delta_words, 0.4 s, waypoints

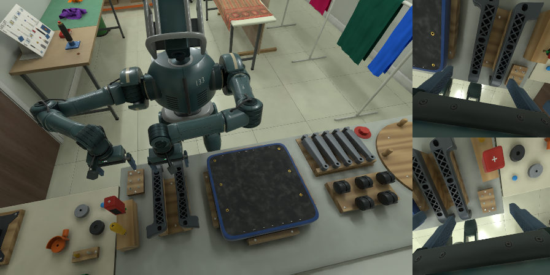R -352 680 340, 0 100 0, -98 0 -19, 110. L -157 703 361, 0 100 1, -98 1 -19, 110. Base. Camera 968, -2 82 58, 100 3 0

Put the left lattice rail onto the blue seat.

R right 0 L right 0 B520515492
